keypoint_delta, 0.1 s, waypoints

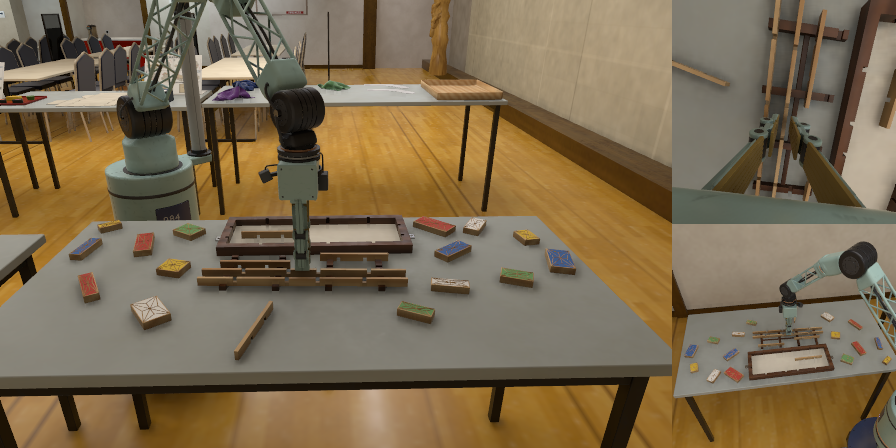R -79 528 992, 0 100 0, 1 0 100, 22. Base. Camera 585, 0 41 91, 100 0 0

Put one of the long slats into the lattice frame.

R501520502 B500500501
